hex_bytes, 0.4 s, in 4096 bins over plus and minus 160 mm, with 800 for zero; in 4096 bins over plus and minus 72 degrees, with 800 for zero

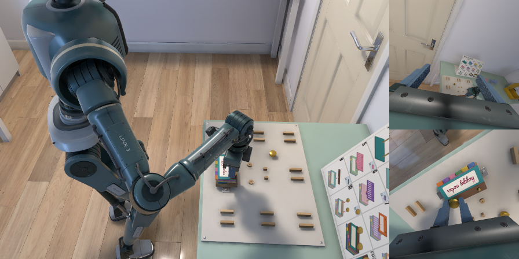R 108 851 622, 0 100 1, 32 -1 95, 23. L 9 353 1074, 86 36 -36, -27 -27 -92, 110. Base. Camera 915, -1 73 68, 100 1 0

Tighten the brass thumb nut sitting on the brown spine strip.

8007FA8007FA7FECEBD7B800800800800800800000800800800
